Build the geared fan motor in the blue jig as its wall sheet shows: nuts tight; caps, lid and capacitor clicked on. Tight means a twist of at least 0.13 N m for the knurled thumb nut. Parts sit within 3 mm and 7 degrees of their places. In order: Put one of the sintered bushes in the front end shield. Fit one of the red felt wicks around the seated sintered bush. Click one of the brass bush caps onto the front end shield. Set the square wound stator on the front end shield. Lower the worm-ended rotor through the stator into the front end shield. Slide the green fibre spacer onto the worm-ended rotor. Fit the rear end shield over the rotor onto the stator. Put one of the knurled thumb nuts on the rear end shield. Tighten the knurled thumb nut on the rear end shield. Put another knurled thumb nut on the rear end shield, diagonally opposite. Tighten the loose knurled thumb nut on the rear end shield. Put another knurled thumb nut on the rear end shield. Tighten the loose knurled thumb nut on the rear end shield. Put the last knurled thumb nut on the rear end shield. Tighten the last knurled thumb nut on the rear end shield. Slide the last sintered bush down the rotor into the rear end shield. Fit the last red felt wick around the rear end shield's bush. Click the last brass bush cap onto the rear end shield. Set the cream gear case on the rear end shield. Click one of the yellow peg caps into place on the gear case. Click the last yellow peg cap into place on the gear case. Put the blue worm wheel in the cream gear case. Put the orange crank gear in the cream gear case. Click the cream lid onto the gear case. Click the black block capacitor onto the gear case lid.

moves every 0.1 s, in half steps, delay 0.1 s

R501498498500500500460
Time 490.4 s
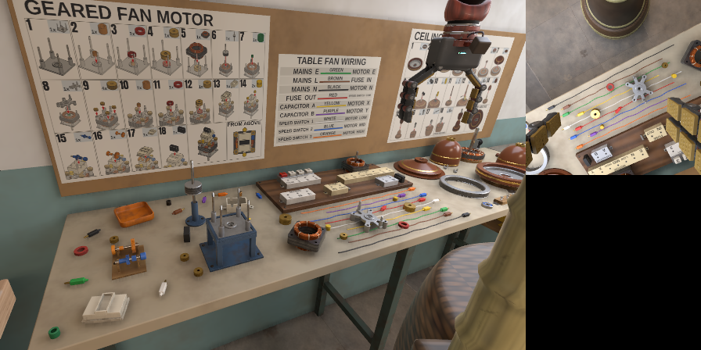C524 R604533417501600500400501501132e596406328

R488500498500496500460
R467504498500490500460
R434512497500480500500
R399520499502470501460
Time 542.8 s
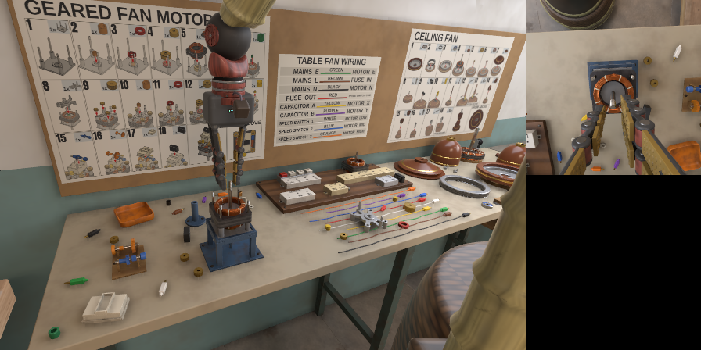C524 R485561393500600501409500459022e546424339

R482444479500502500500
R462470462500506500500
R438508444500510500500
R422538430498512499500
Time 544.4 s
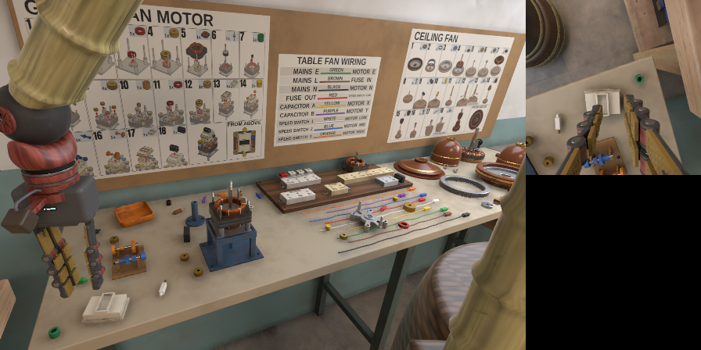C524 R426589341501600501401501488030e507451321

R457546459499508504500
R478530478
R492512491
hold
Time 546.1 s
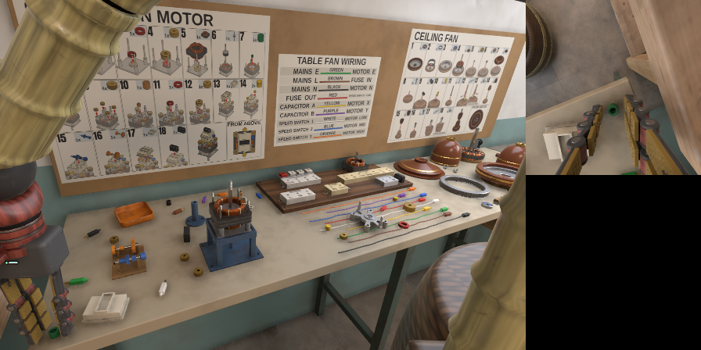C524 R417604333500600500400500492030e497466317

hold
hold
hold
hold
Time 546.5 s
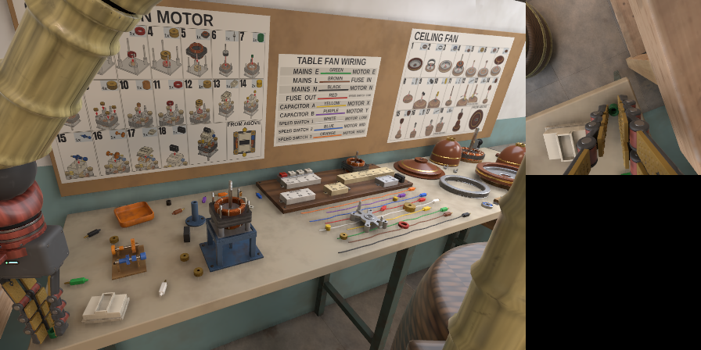C524 R417604333500600500400500492013e497466317

hold
hold
hold
hold
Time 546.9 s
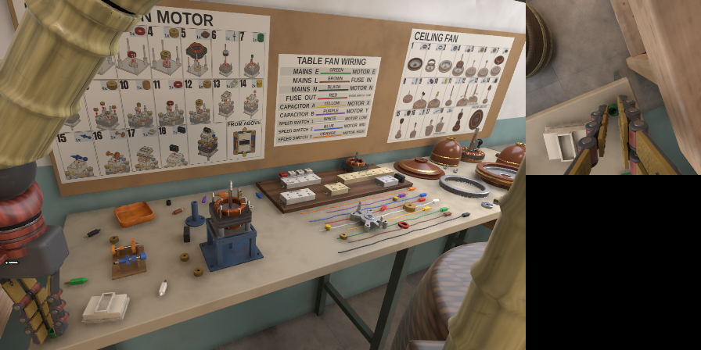C524 R417604333500600500400500492012e497466317

R503484499
R508468502
R520444515500496500500
R539430529500492500500
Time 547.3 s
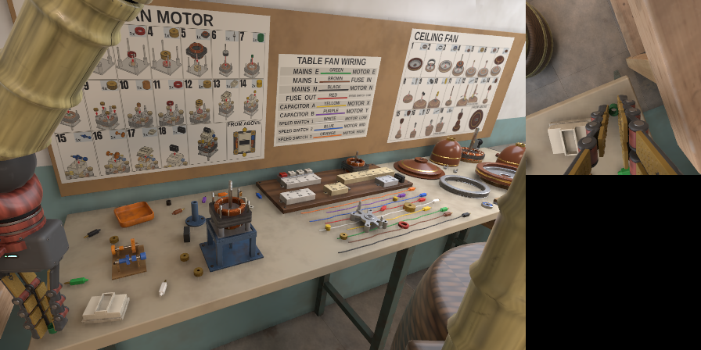C524 R418600334500600500400500492012e498464317

R560424547500488500500
R579430561501486498500
R587436570501484498500
R586438572501484498500
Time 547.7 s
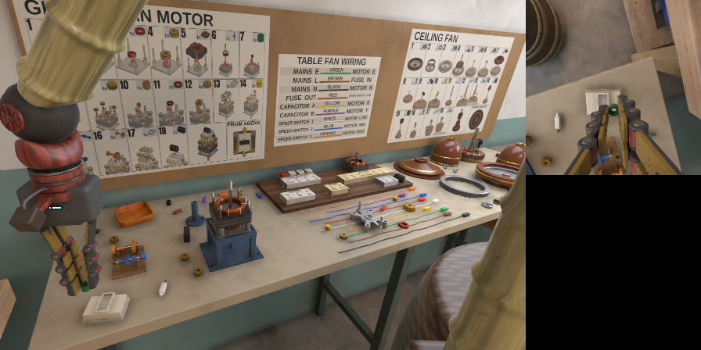C524 R431586345499600500401499483012e508449321

R587438570501484496500
R587438570501482496500
R587438570501482498500
R588438571501482498500
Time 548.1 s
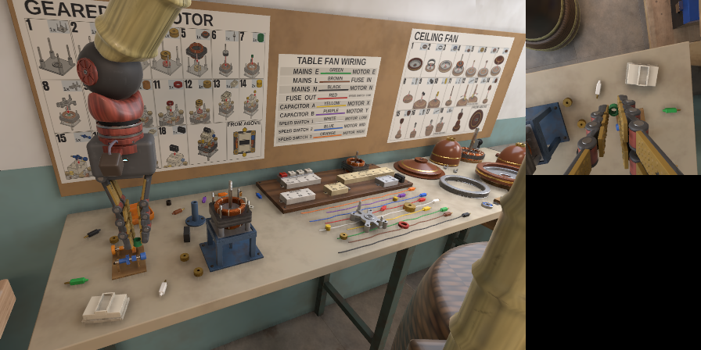C524 R449574360499600500404499471012e522437327

R588436571501484498500
R588438571501484496500
R587438570501482496500
R585440570501482498500
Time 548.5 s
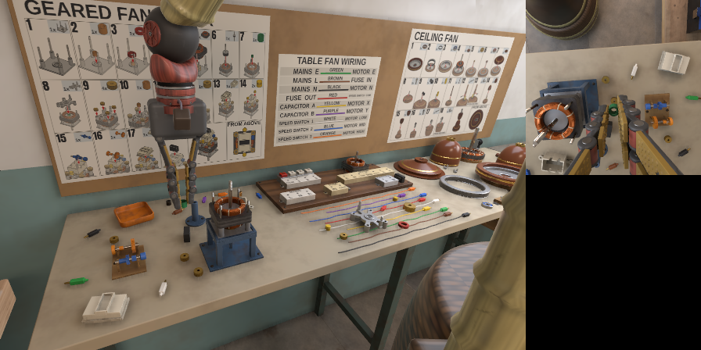C524 R467561375499600500408499460012e536427331

R583450567501484498500
R576466563501486498500
R557486546501488498500
R535498528
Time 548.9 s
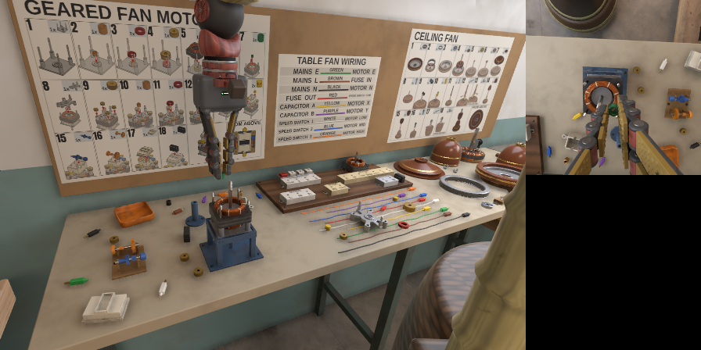C524 R483553388499600499413499450012e548420334

R515502511
R506500502503498499500
hold
hold
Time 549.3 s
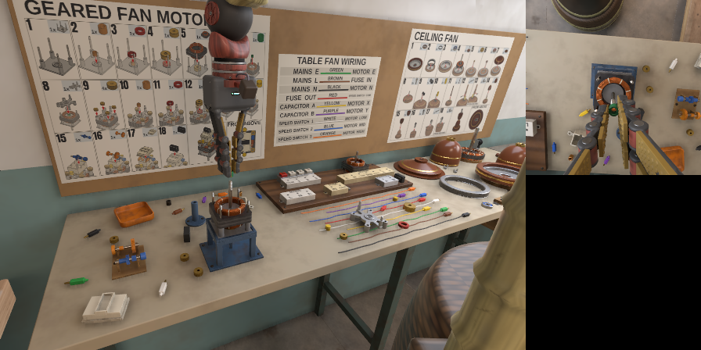C524 R486554391500600500415500448012e550420336

hold
hold
R503502499500502500500
R503508499501506498500
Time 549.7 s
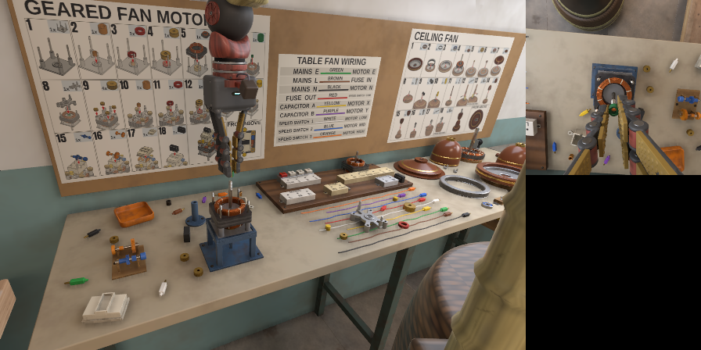C524 R486554391500600500415500448012e550420336

R503512497501514498500
R503510497500524500500
R503508497500528500500
R503510499502528501500
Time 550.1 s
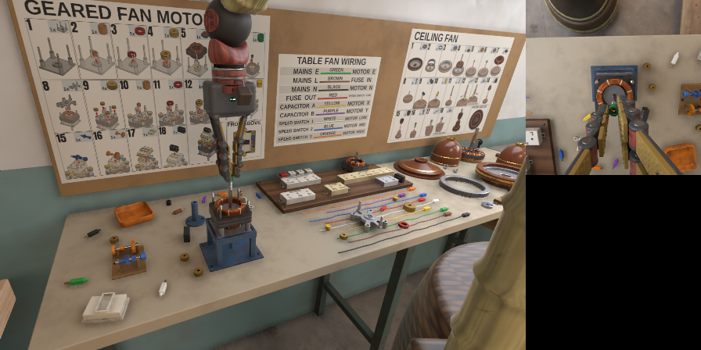C524 R486557391501600500409501459012e549421337

R501518498502520501500
R501526496500510500500
R501528498
R501530498
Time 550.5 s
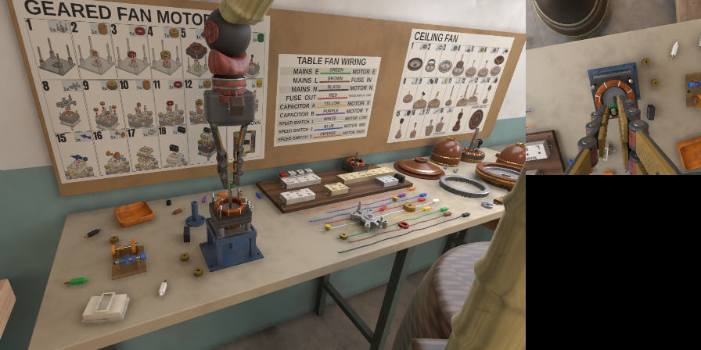C524 R486561391502600500405502470012e547423338

R501532498
R503530497
R503526497
R503524497
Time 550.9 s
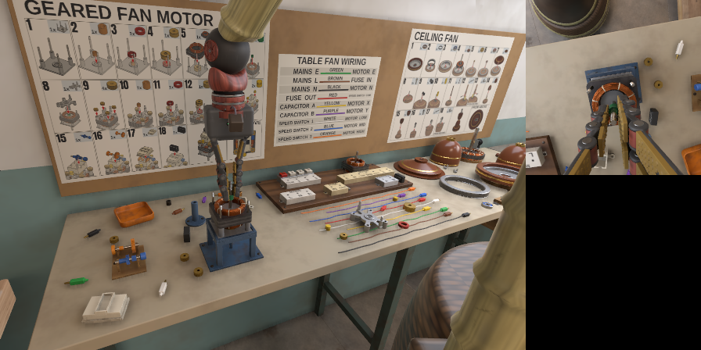C524 R486568391502600500405501470012e544427340

R501516498
R501506498
hold
hold
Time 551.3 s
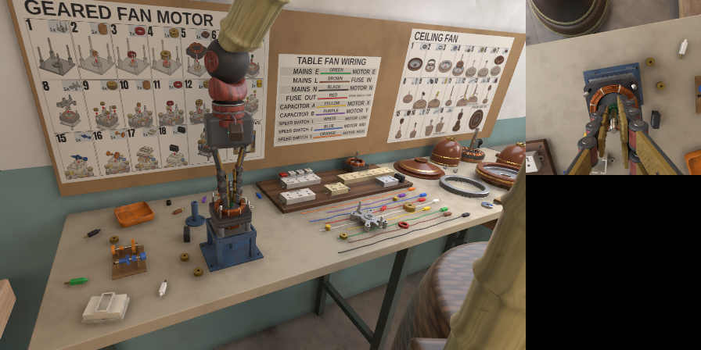C524 R486572391502600500405502470012e543429342

hold
R503496499500500500510
R503496499500500500509
hold
hold
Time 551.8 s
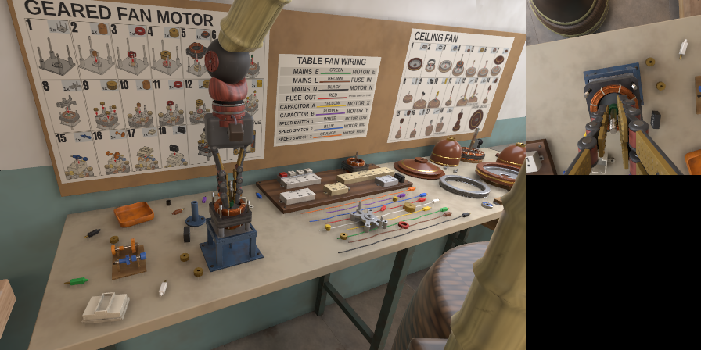C524 R486572391502600500405501470012e543429342

hold
hold
hold
hold
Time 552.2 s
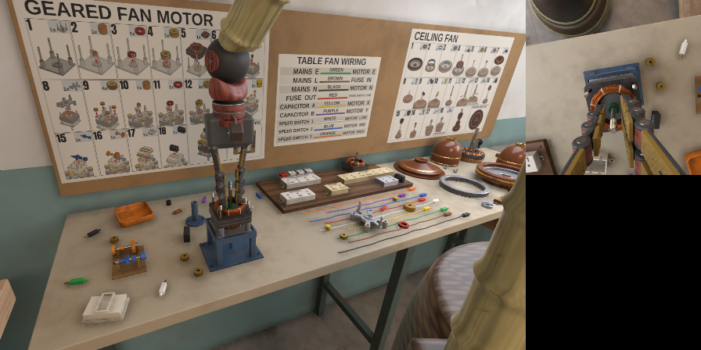C524 R486572391501600500405501470021e543429342

R501484498
R501470498
R501448498
R503432497
R503422497
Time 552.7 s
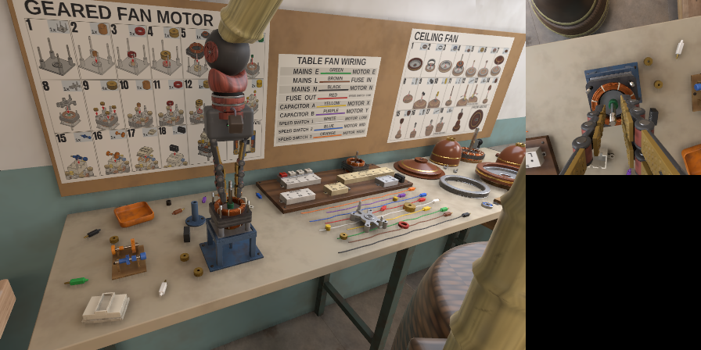C524 R486567391501600500405501470021e545426340

R505422497500502500540
R518432504500504500540
R538448512500508500540
R568482524500514500540
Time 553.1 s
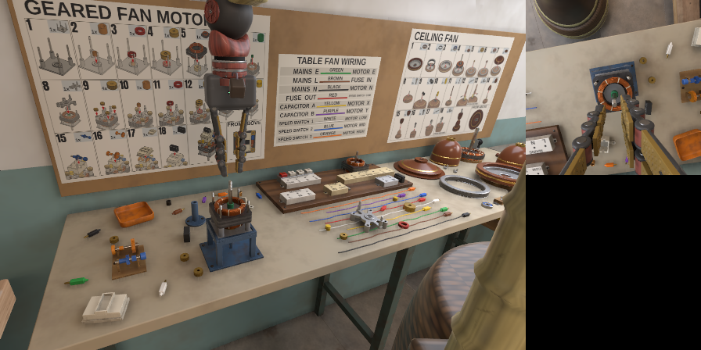C524 R487552391501600501404501471022e551419335

R594514533500520500540
R608536537500522500540
R610544538500522500540
R612546537500524500540
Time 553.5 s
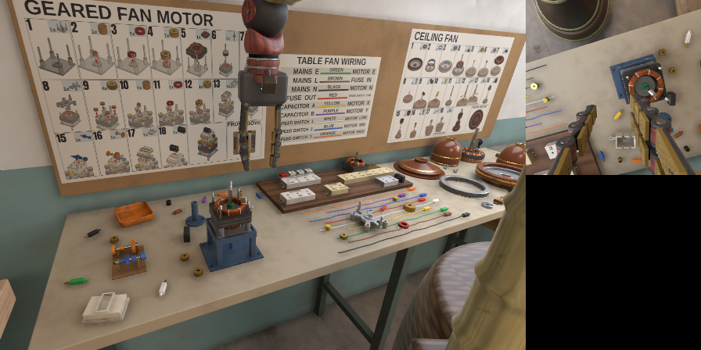C524 R504553398500600500401500483051e559417336

R612548537501524498540
R612546538501524498540
R612548538503524499540
R613548539503524499500
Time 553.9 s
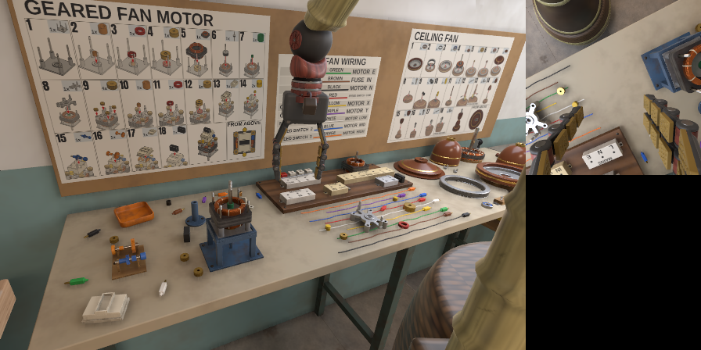C524 R527563406500600499400500500087e566419343

R613548539503524499500
R612548538501524498500
R612546538501524498500
R612546538503522499500
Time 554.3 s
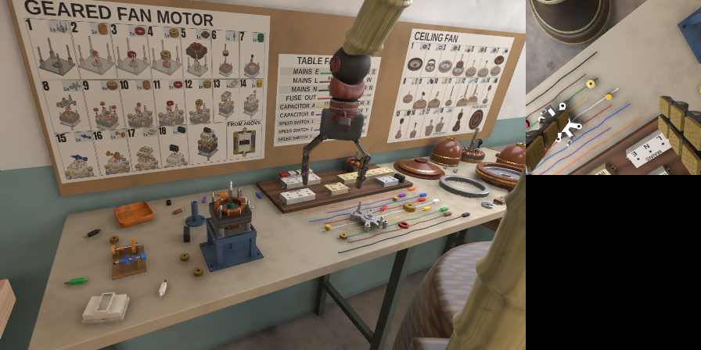C524 R550574415499600499402499518118e574423352

R612548538503522499500
R604550536503522499500
R591548532501520498500
R564538523501514496500
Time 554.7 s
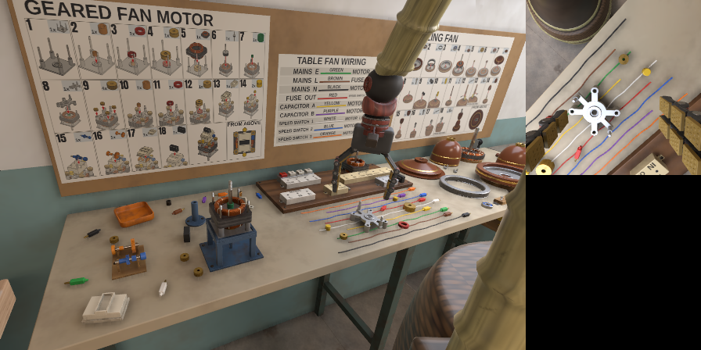C524 R573584423499600499406499534118e584430362

R536528512
R513512504503502499500
R505504497
R503496499
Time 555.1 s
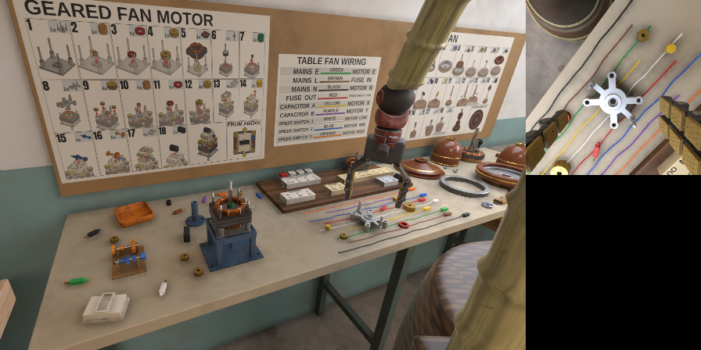C524 R582591426499600499408500540118e587434367

hold
hold
hold
R501508498
